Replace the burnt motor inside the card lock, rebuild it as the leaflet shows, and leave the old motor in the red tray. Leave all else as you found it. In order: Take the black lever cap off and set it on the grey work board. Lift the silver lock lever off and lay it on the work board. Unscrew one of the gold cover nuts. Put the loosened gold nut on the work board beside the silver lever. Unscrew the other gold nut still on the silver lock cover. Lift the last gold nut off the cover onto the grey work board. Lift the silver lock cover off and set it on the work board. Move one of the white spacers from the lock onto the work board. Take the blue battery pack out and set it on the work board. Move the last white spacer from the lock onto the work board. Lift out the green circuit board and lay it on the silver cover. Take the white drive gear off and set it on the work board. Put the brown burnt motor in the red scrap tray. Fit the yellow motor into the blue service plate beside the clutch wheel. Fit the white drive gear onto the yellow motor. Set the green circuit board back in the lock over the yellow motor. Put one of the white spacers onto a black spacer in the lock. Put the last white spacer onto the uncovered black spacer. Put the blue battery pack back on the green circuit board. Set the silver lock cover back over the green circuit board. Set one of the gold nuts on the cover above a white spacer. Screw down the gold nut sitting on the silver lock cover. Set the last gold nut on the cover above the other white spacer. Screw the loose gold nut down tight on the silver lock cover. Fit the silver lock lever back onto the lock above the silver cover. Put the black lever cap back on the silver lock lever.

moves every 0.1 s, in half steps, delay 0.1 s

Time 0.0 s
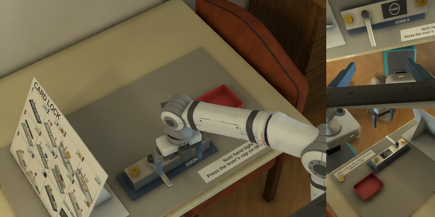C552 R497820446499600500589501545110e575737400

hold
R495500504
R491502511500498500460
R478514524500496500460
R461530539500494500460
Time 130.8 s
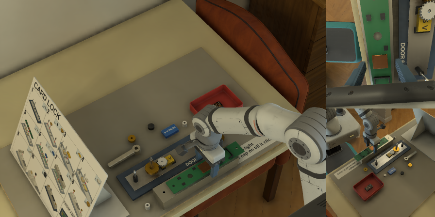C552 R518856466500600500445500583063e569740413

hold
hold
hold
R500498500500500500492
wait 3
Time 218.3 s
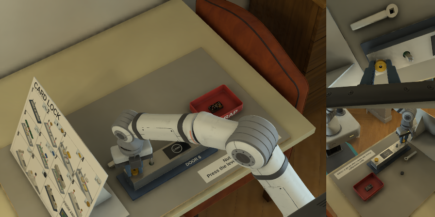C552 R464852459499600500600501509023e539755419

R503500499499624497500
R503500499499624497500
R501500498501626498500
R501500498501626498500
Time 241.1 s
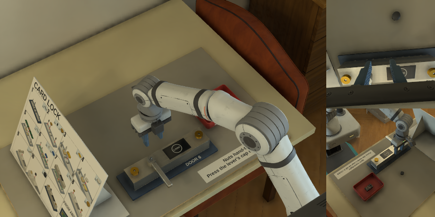C552 R477847486500600500583500555039e544756430

R491550593
R489546588500500500500
R491536570
R494524546
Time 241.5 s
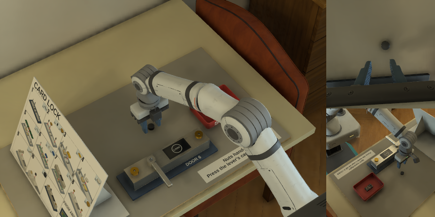C552 R475858507500600500583500555039e537771446

R498510522
hold
R500500500
hold
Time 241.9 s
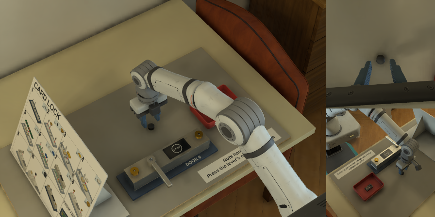C552 R474860512500600500583500555039e536774448

R500502500
R500512500
R500524500
R500530500
R501528498500500500461
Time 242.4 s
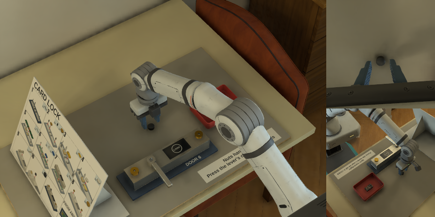C552 R474863512500600500583500555039e535774448

R500518500
R500510500
hold
hold
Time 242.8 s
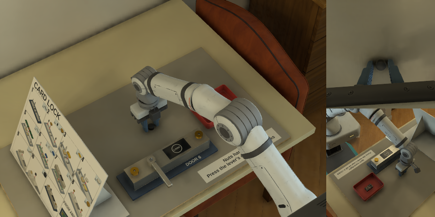C552 R474867512500600500583500555027e535776449

hold
hold
hold
R501480498
R500458493
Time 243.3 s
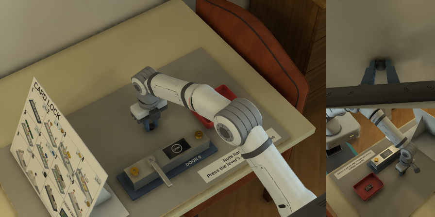C552 R474867512500600500583500555021e535776449

R501438472
R501432446
R502438418
R504448401
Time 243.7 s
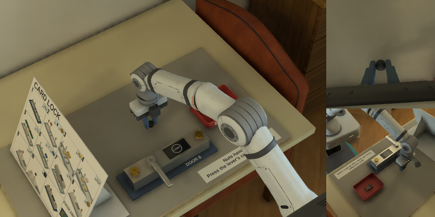C552 R475856506500600500583500555021e537769444

R505456392
R505456392
R504462393
R505472399
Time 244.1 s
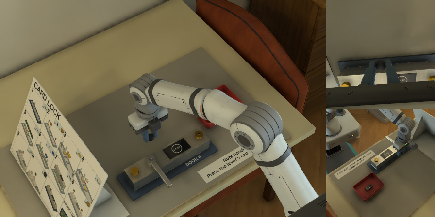C552 R475845482500600501583500555021e545754426

R503490424
R501504453
R500510481
R500504493500502500500
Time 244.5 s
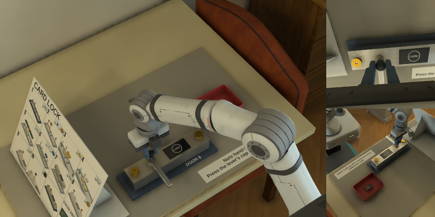C552 R476844468500600500583500555021e547750420

hold
hold
R501502503
R501506503
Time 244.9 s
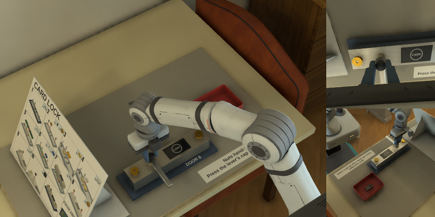C552 R476844468500600500584500555021e547750420

R500510500
R500512500
R500512500
R500508500
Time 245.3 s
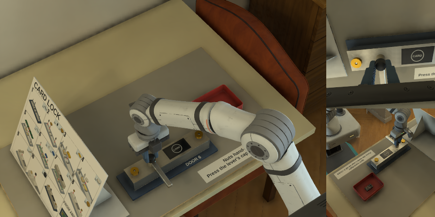C552 R476846468500600500584500555021e547750420

R500504500
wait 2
R500506500
R500510500
R500516500
R500522500
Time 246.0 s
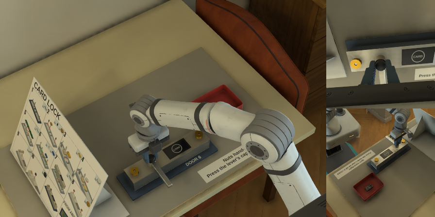C552 R476847468500600501584500555021e547750420

R500526500
R500530500
hold
hold
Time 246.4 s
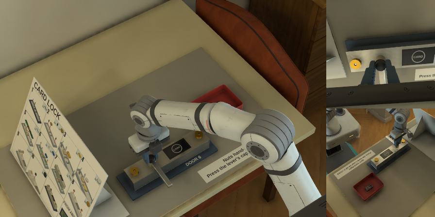C552 R476847468499600501584500555021e546751420

hold
hold
R500518500
R500510500
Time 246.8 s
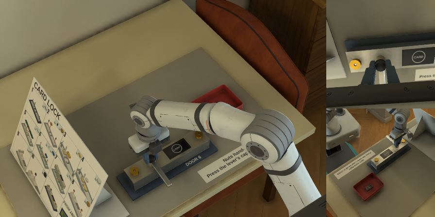C552 R476847468499600501584500555021e546751420

R500504500
R500498500
R500496500
hold
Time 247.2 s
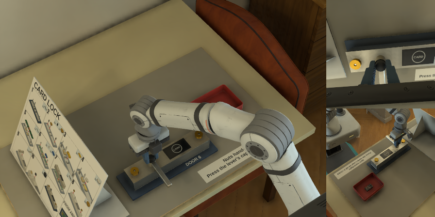C552 R476847468500600500584500555021e547751420

hold
R500498500500500500517
R500500500
hold
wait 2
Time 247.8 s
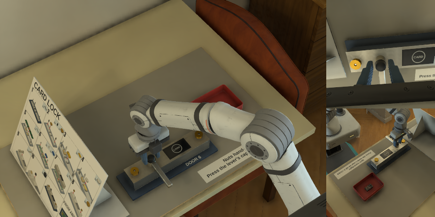C552 R476847468500600500584500555038e547750420

hold
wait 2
R501482498500500500540
R501462498500500500540
R504436490500500500540
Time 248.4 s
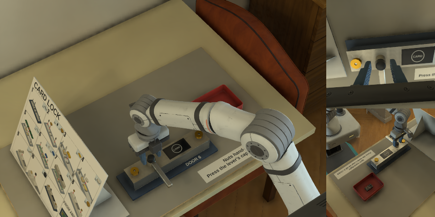C552 R476844468500600500584500555049e548750419

R508418484500500500540
R513410475500500500540
R514412474500500500540
R511430476500500500534
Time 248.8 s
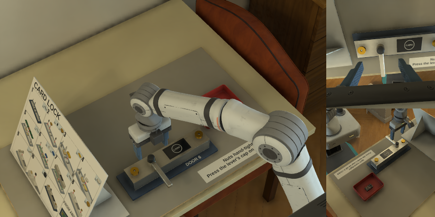C552 R478829464500600500584500555081e553746415

R508452484
R504476490
hold
R500500500
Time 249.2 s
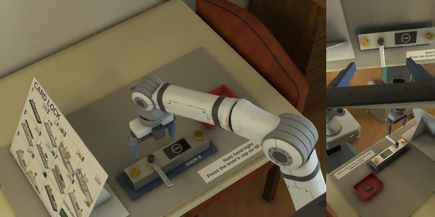C552 R479820461499600501584500555110e557744412

hold
hold
hold
hold
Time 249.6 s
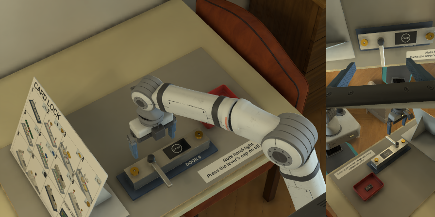C552 R479820461500600500584500555110e557744412

hold
hold
hold
hold
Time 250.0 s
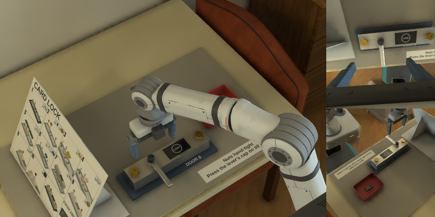C552 R479820461500600500584500555110e557744412

hold
hold
hold
hold
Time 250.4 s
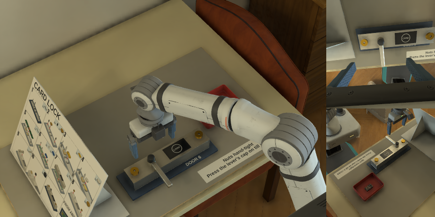C552 R479820461500600500584500555110e557744412

done
